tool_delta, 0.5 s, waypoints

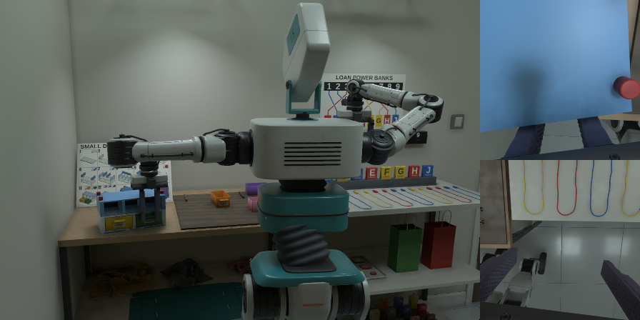R 465 278 1689, 0 100 0, 100 0 9, 128. L -334 507 1492, -1 100 1, 91 1 41, 39. Base. Camera 1416, 0 19 98, 100 -1 0

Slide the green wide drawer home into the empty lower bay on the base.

R500500500 L504500500500501500490 B500500500
